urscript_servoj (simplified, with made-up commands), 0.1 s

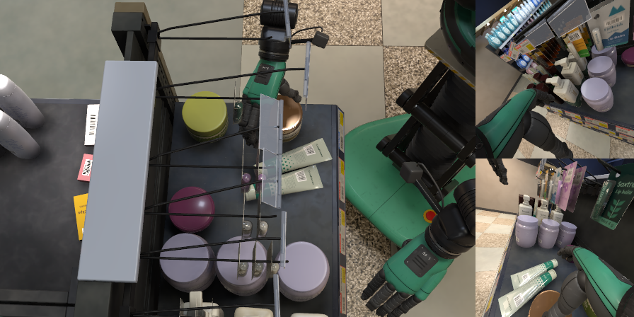R joints 34 68 -21 120 78 -57 32, 478 -196 121, 9 44 -89, 95 22 21, 96, tips 15 -25 116, 21 116 118, 4 117 119, -13 118 115, -28 114 95. L joints 96 36 -59 84 63 -97 39, 572 170 267, 0 0 -100, -100 0 0, 96, tips 15 12 123, 21 -106 124, 4 -106 125, -13 -107 122, -28 -104 102. Torso joints 371. Camera 827 155 1309, -18 -28 -94, -74 67 -6
right: servoj([0.5867, 1.1832, -0.3670, 2.0979, 1.3615, -0.9861, 0.5520])
right: rq_move(0)
right: set_thumb([0.015, -0.025, 0.116])
right: set_index([0.021, 0.116, 0.118])
right: set_middle([0.004, 0.117, 0.119])
right: set_ring([-0.013, 0.118, 0.115])
right: set_little([-0.028, 0.114, 0.095])
left: servoj([1.6759, 0.6267, -1.0345, 1.4618, 1.1028, -1.6860, 0.6850])
left: rq_move(0)
left: set_thumb([0.015, 0.012, 0.123])
left: set_index([0.021, -0.106, 0.124])
left: set_middle([0.004, -0.106, 0.125])
left: set_ring([-0.013, -0.107, 0.122])
left: set_little([-0.028, -0.104, 0.102])
set_torso([0.371])

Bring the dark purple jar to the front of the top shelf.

right: servoj([0.5225, 1.0691, -0.4133, 2.1270, 1.2267, -0.8449, 0.6487])
right: set_thumb([0.015, -0.024, 0.117])
right: set_index([0.021, 0.117, 0.118])
right: set_little([-0.028, 0.115, 0.095])
left: servoj([1.6757, 0.6274, -1.0341, 1.4627, 1.1031, -1.6860, 0.6852])
